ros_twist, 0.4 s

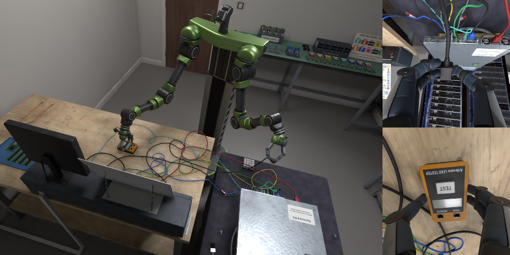R 749 -237 898, 0 0 -100, -96 -28 0, 71, tips 0 -44 145, 12 45 147, -12 45 147. L 389 637 1090, 73 17 -66, -23 97 -1, 20, tips 0 19 145, 12 -18 145, -12 -17 146. Base. Camera 1375 619 2107, -62 -35 -70, -57 82 8

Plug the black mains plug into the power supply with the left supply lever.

right_twist: {linear: {x: 0.085, y: -0.070, z: -0.005}, angular: {x: -0.01, y: -0.02, z: -0.12}}
right_gripper: {position: 0.056}
right_thumb: {thumb_x: 0.000, thumb_y: 0.000, thumb_z: 0.000}
right_index: {index_x: 0.000, index_y: 0.000, index_z: 0.000}
right_middle: {middle_x: 0.000, middle_y: 0.000, middle_z: 0.000}
left_twist: {linear: {x: 0.000, y: 0.000, z: 0.000}, angular: {x: 0.00, y: 0.00, z: 0.00}}
left_gripper: {position: 0.004}
left_thumb: {thumb_x: 0.000, thumb_y: 0.000, thumb_z: 0.000}
left_index: {index_x: 0.000, index_y: 0.000, index_z: 0.000}
left_middle: {middle_x: 0.000, middle_y: 0.000, middle_z: 0.000}
cmd_vel: {linear: {x: 0.000, y: 0.000}, angular: {z: 0.000}}
